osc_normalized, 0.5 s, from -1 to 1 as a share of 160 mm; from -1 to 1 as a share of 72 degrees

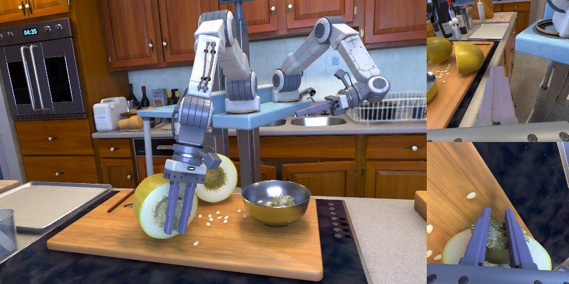R 475 -737 62, -3 -34 -94, -27 -90 34, 22. L 516 -210 226, -77 -60 -24, -61 79 0, 0. Camera 911 -1107 363, -63 74 -22, 77 63 -7

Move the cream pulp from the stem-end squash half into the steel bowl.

[-0.022, 0.007, 0.024, -0.024, -0.056, -0.001, 0.46, 0.001, 0.001, 0.000, 0.000, 0.000, 0.000, 1.00]
